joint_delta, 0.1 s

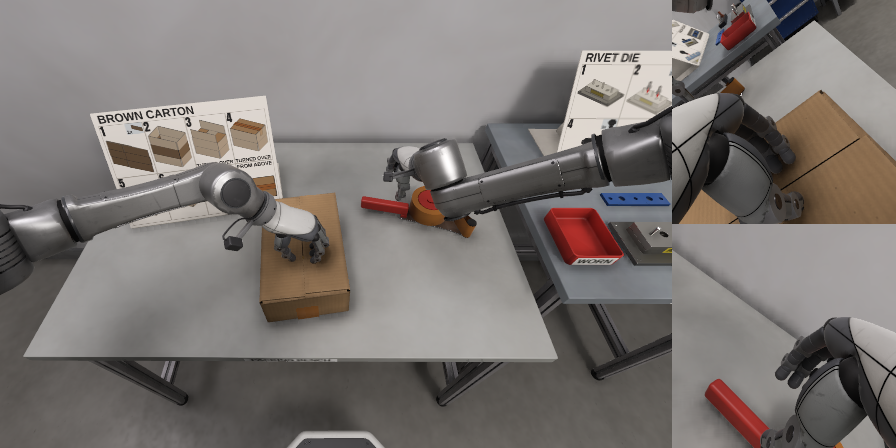R joints 76 49 -109 98 17 -43 111, 717 -149 919, 13 7 -99, 99 7 13, 52, tips 13 17 133, 25 85 135, 7 85 135, -11 86 132. L joints 49 48 -65 94 -91 49 139, 519 73 900, 0 0 -100, -10 99 0, 29, tips 15 -29 134, 25 -74 135, 6 -73 135, -11 -74 131. Torso joints 816. Base. Head 0 52. Camera 130 1 1508, 62 0 -79, 0 -100 0

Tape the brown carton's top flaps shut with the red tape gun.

R521464492469611451497501t500500500i499500500m500500500r500500500 L496498499496500496494499t500498500i500497501m500500500 B500500500
